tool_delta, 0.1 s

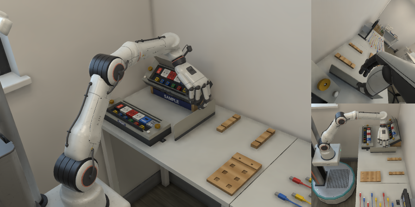R 127 800 1304, 0 100 0, 70 0 -72, 30, tips 21 40 177, 34 92 178, 9 92 178, -14 57 94, -30 55 85. Base. Camera 929, -4 52 85, 100 8 0

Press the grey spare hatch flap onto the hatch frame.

R501500504500500500501t500500500r500500500l500500500 B500500500
